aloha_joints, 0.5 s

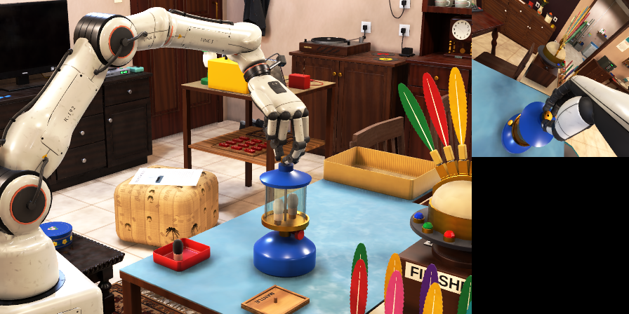R joints -12 35 66 -69 103 72, 725 5 1069, 1 0 -100, 6 -100 0, 16, tips 21 46 176, 34 84 178, 8 83 177, -14 61 80, -31 59 72. Torso joints 521. Camera -313 -1223 1549, 56 78 -29, 81 -59 0
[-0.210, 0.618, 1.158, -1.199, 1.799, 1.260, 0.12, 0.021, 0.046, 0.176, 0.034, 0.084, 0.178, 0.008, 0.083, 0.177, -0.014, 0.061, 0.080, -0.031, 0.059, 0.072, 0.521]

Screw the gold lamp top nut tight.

[-0.210, 0.737, 0.967, -1.309, 2.073, 1.246, 0.01, 0.026, 0.067, 0.170, 0.031, 0.071, 0.174, 0.009, 0.075, 0.174, -0.015, 0.061, 0.080, -0.030, 0.058, 0.072, 0.521]
